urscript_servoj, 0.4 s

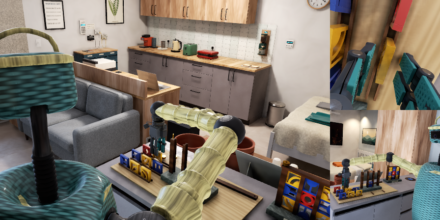R joints 105 27 69 77 106 80 -9, 890 -111 80, 0 0 -100, 82 -57 0, 40. Torso joints 688. Base. Camera -429 -320 821, 93 12 -36, 15 -99 4
servoj([1.8248, 0.4754, 1.2114, 1.3479, 1.8487, 1.3922, -0.1605])
rq_move(165)
set_torso([0.688])
set_base([0.000, 0.000, 0.0000])

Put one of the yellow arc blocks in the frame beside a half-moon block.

servoj([1.8215, 0.4755, 1.2102, 1.3475, 1.8471, 1.3884, -0.1611])
rq_move(255)
set_base([0.000, 0.000, 0.0001])
